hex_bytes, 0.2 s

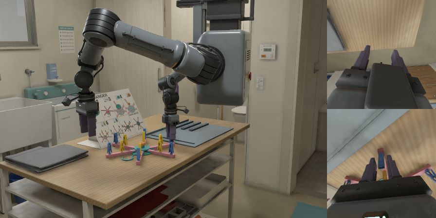R 34 483 1671, 0 100 0, 48 0 -88, 30. L -302 335 1241, 1 100 0, 62 0 -78, 59. Base. Camera 542, 0 20 98, 100 1 0

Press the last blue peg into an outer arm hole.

7FD80A6CC800800800AF48008008008008008005DF800800800
